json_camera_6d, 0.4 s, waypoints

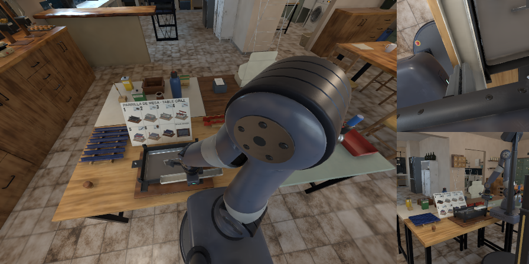R -27 218 623, -1 61 79, -14 -78 61, 2. Base. Head -8 52. Camera 793, 0 -62 -79
{"arm": {"position": [-0.027, 0.218, 0.623], "rotation": [-0.990, 0.108, -0.092, -0.142, -0.783, 0.606], "gripper": 0.002}, "base": [0.000, 0.000, 0.000], "head": [-0.139, 0.908]}

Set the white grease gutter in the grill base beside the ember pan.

{"arm": {"position": [-0.105, 0.233, 0.617], "rotation": [-0.991, 0.087, -0.105, -0.132, -0.815, 0.564], "gripper": 0.000}, "base": [0.000, 0.000, 0.000], "head": [-0.139, 0.910]}
